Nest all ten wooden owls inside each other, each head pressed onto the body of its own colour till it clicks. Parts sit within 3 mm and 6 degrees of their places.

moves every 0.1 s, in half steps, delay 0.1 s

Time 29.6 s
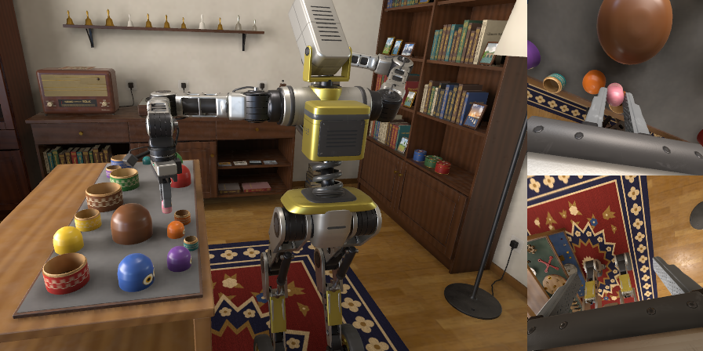C521 R566570629500600500598500519110e636526615 L439608466500600500457499590026e422554539

L562492429
L559498432
L550510442
L540522454
L525532471
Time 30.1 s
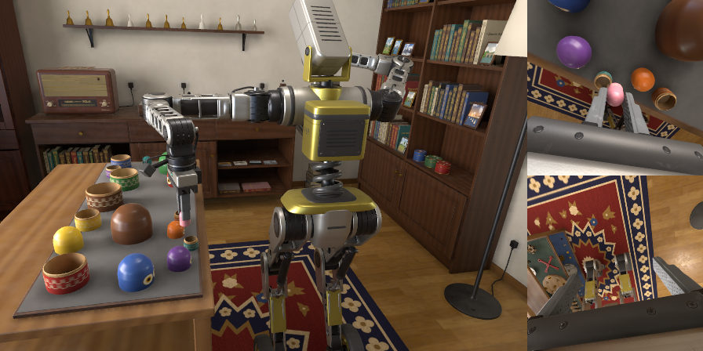C521 R566570629500600500598500519110e636526615 L455608448500600501457499590026e423552515

L512532487
L503520497
hold
hold
hold
L501506497
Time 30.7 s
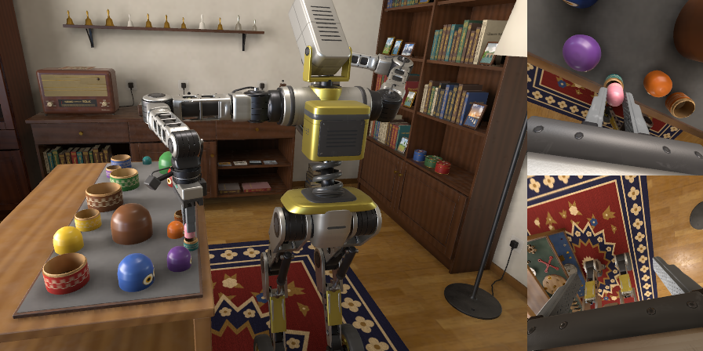C521 R566570629500600500598500519110e636526615 L457613445500600500457500590026e425552510

L503512497
L503518497
L502520499
L500520500
L500518500
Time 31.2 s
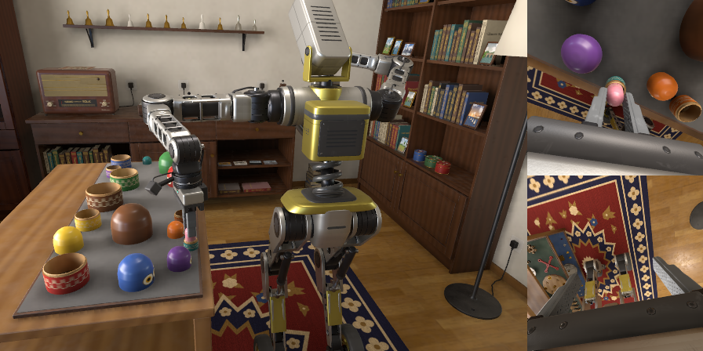C521 R566570629500600500598500519110e636526615 L458617445500600500457500590026e425552508

L500514500
L500512500
hold
hold
hold
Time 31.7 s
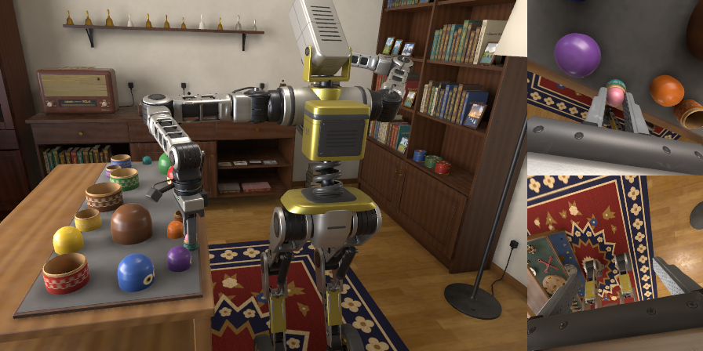C521 R566570629500600500598500519110e636526615 L458620445500600500457500590026e425553508

L500500500500500500511
hold
hold
hold
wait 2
L495482510500500500514
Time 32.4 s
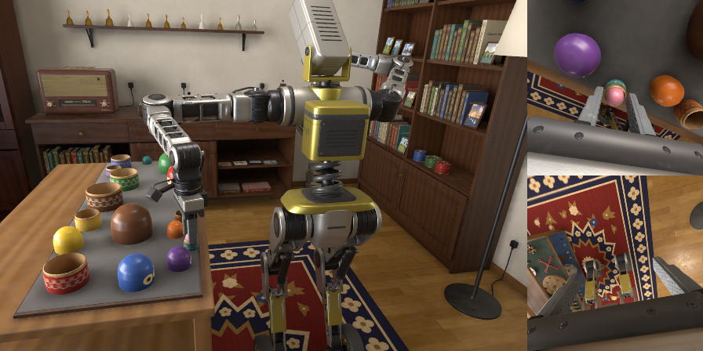C521 R566570629500600500598500519110e636526615 L458620445500600500457500590037e425553508

L490464523
L476464550
L463474577
L454486591
L452494596
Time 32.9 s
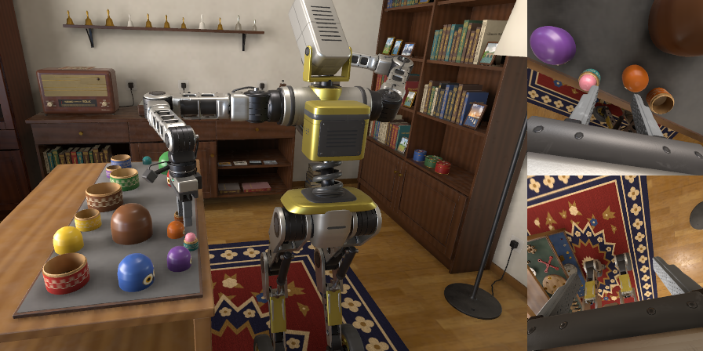C521 R566570629500600500598500519110e636526615 L451613458500600500457500590051e422552521

L452498598
L454500597e515506616
L452500598
L452500598
L452500598
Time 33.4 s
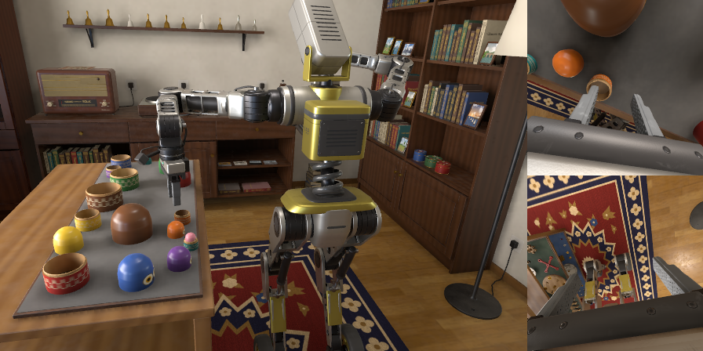C521 R566570629500600500598500519110e636526615 L438613485500600500457500590051e425553553

L452500598
L452498598
L452498598
L452500596e563498574
L452500596e563502563
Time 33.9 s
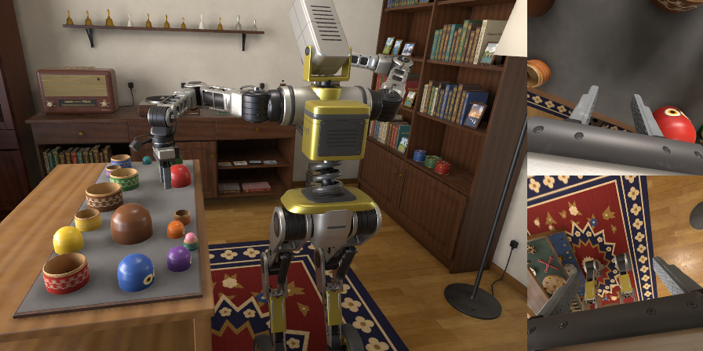C521 R566570629500600500598500519110e636526615 L425612513500600500457500590051e440551581

L452498598
L452498598
L452500596
L452500596
L452498598
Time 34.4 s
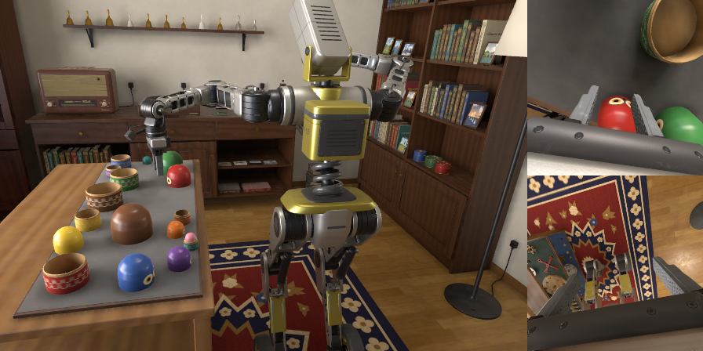C521 R566570629500600500598500519110e636526615 L412612540500600500457500590051e456551595

L452498598
L452500598
L452500598
L452500598
L452500598
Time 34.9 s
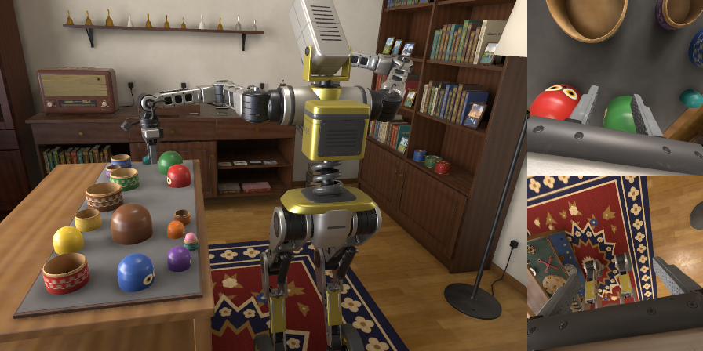C521 R566570629500600500598500519110e636526615 L398612567500600500457501590051e463551598

L452498598
L452500596e479498489
L453504594e472500483
L456510586e466506479
L468522562
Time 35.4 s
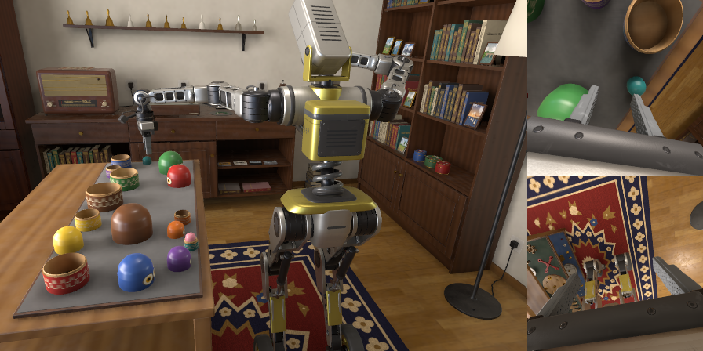C521 R566570629500600500598500519110e636526615 L386612594501600499457501590051e459552596

L481526535
L491518514
hold
hold
hold
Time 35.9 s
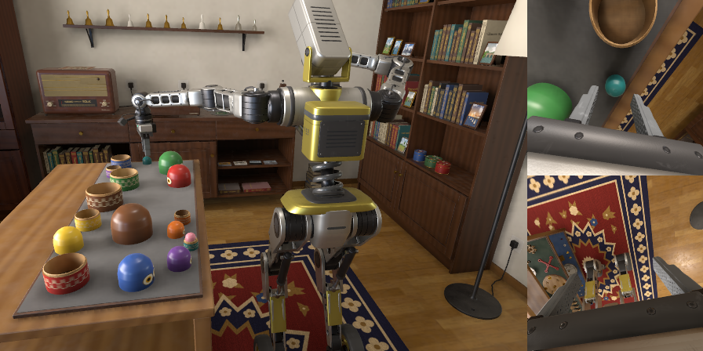C521 R566570629500600500598500519110e636526615 L382617601500600500457500590051e454555593

L497514499
L497528499
L497534499
L499530498
L499522498
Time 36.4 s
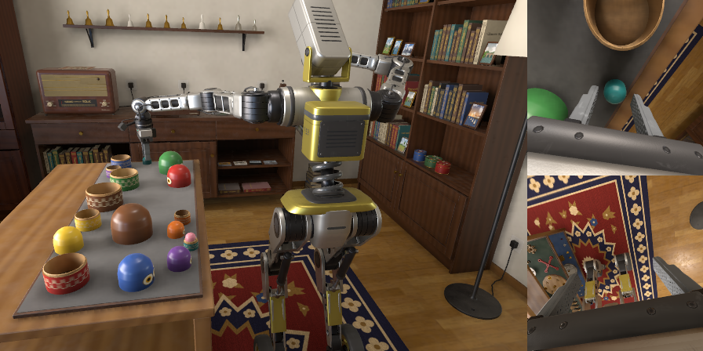C521 R566570629500600500598500519110e636526615 L382622601500600500457500590051e453558592

L500516500
L500510500
hold
hold
L500498500500500500479
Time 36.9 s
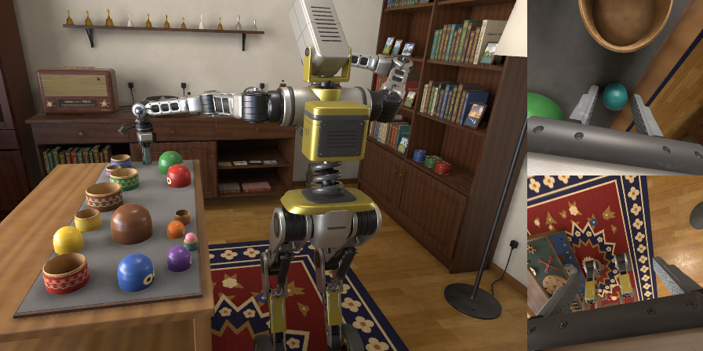C521 R566570629500600500598500519110e636526615 L382625601500600500457500590051e453560592

hold
L500500500
hold
hold
L500500500500500500493
L500500500500500500504
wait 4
L501478497
L503456492
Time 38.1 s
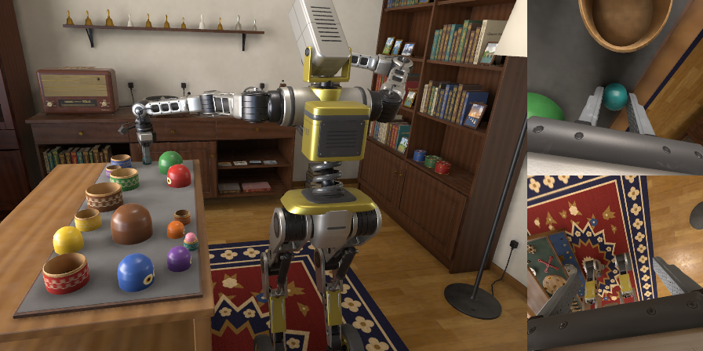C521 R566570629500600500598500519110e636526615 L382625601500600500457500590036e453560592

L512438476
L522430457e530454521
L533438436
L541456418
L544474410
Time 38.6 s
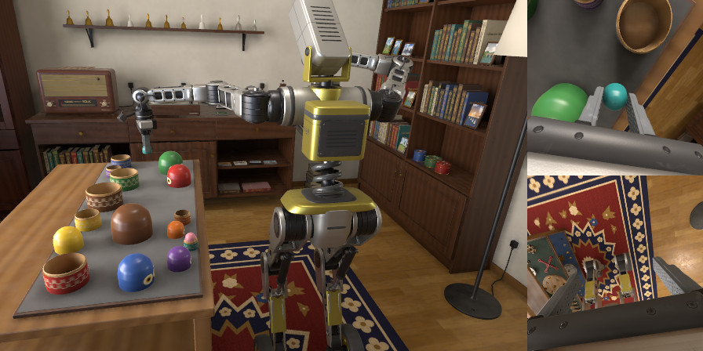C521 R566570629500600500598500519110e636526615 L386610591500600501457499590036e459550596

L545486405
L547496405e510488505
L546500403
L548502402
L548504402
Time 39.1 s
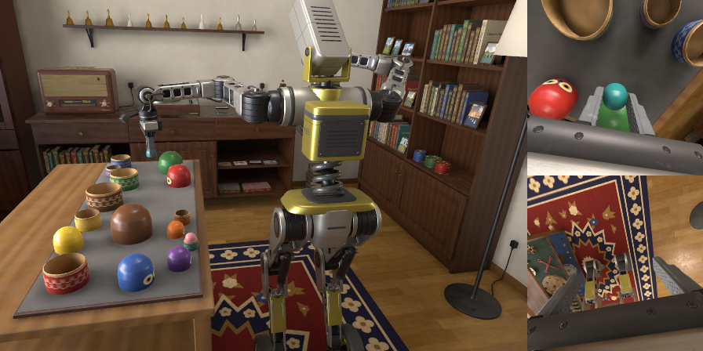C521 R566570629500600500598500519110e636526615 L399606566500600501457499590036e463547598

L546504403
L546502403
L546502403
L547502405
L547502405
